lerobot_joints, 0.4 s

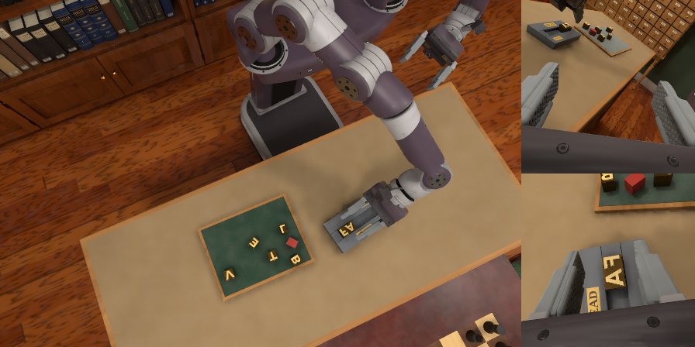R joints -19 41 52 33 129 -77 128, 553 -200 83, 8 -77 -63, -100 -8 -3, 51. L joints 46 -6 85 91 -115 -89 -152, 300 144 152, 36 -93 -8, -87 -36 33, 94. Torso joints 655. Base. Camera 546 -451 959, -24 12 -96, 48 88 -1
{"right_j1.pos": -18.7, "right_j2.pos": 41.1, "right_j3.pos": 52.1, "right_j4.pos": 32.9, "right_j5.pos": 128.8, "right_j6.pos": -76.8, "right_j7.pos": 127.9, "right_grip.pos": 54, "left_j1.pos": 45.7, "left_j2.pos": -5.7, "left_j3.pos": 85.0, "left_j4.pos": 91.0, "left_j5.pos": -115.0, "left_j6.pos": -89.4, "left_j7.pos": -152.1, "left_grip.pos": 100, "t1.pos": 655.4, "forward.pos": 0.0, "left.pos": 0.0, "turn_left.pos": 0.0}

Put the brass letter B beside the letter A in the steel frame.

{"right_j1.pos": -18.4, "right_j2.pos": 40.6, "right_j3.pos": 52.6, "right_j4.pos": 33.7, "right_j5.pos": 126.0, "right_j6.pos": -76.0, "right_j7.pos": 125.7, "right_grip.pos": 54, "left_j1.pos": 45.7, "left_j2.pos": -5.7, "left_j3.pos": 85.0, "left_j4.pos": 91.0, "left_j5.pos": -115.1, "left_j6.pos": -89.4, "left_j7.pos": -152.1, "left_grip.pos": 100, "t1.pos": 655.5, "forward.pos": 0.1, "left.pos": 0.0, "turn_left.pos": 0.0}
